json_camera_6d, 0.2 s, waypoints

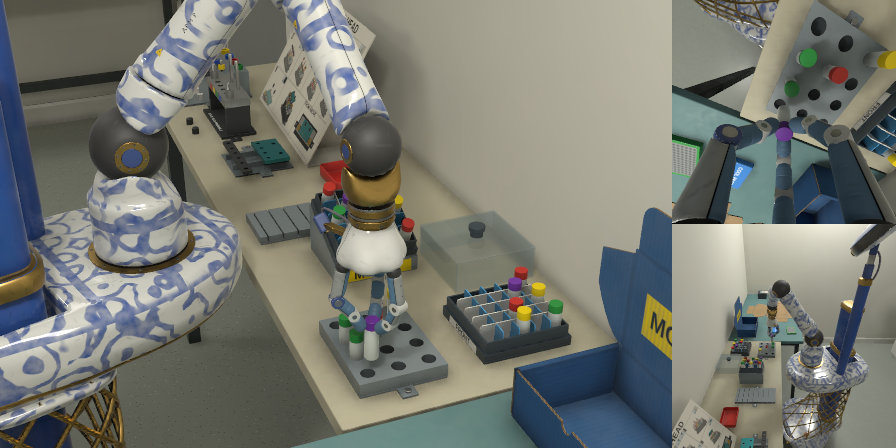R 48 128 1273, 2 88 47, 96 -14 23, 14, tips 0 -15 146, 13 8 146, -14 8 146. Base. Camera 818, -2 -88 -47
{"arm": {"position": [0.048, 0.128, 1.273], "rotation": [-0.270, -0.444, 0.854, 0.963, -0.143, 0.230], "gripper": 0.014, "thumb": [0.000, -0.015, 0.146], "index": [0.013, 0.008, 0.146], "middle": [-0.014, 0.008, 0.146]}, "base": [0.000, 0.000, 0.000]}

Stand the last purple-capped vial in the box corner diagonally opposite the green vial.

{"arm": {"position": [0.069, 0.088, 1.279], "rotation": [-0.270, -0.445, 0.854, 0.963, -0.140, 0.231], "gripper": 0.000, "thumb": [0.000, -0.003, 0.140], "index": [-0.003, -0.002, 0.137], "middle": [0.003, -0.002, 0.137]}, "base": [0.000, 0.000, 0.000]}
